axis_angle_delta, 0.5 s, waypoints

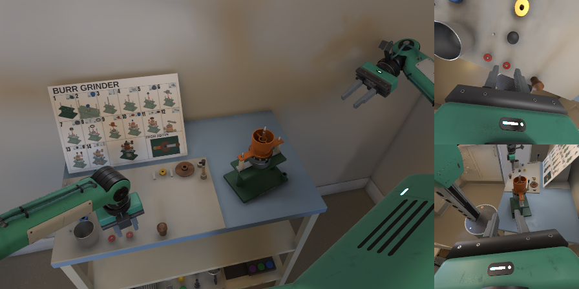R 665 -346 304, -31 82 -48, 93 36 1, 36. L 493 348 54, 1 -1 -100, 30 -95 1, 35. Base. Camera 26 197 841, 69 -15 -71, -18 -98 3

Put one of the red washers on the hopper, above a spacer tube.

right position: 0.0 0.0 0.0; rotation: -0.89 -0.25 0.38 0.8
left position: 0.0 0.1 -2.8; rotation: -0.01 -0.08 1.00 0.5
base: 0.0 0.0 0.0
